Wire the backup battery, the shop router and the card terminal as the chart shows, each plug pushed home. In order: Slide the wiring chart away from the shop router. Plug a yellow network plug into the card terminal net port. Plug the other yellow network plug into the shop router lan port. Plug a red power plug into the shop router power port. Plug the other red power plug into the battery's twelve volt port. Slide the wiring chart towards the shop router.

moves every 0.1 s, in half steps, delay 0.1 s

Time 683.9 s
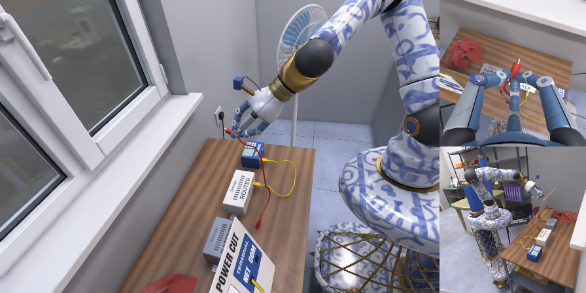C541 R495602367432573503537531588005t500489645i504510644m495508643e597540419

R527612466492496450500e420526499
R532612461491498448500e416534499
R539614455491498462500e426532496
R543616448492498477500e435530493
R538618447493498490500e437528488
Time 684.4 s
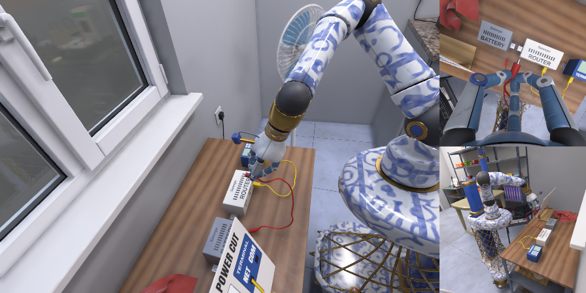C541 R505634356462593496544522587005t500489645i504510644m495508643e577548417

R527618448493498499500e432532482
R514610450e423542477
R502602452e415558475
R483592459e418566473
R467584467503500501500e426568471
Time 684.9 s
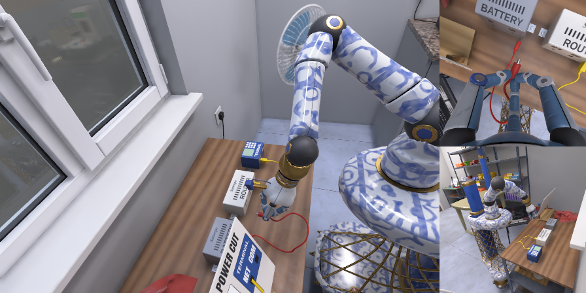C541 R508661344463593493544524587005t500489645i504510644m495508643e560557413

R463574476504502498500e438564472
R467564479503502496500e450556474
R472552485501500497500e465546480
R478540489501500497500e475538486
R486526494501500497500e484524490
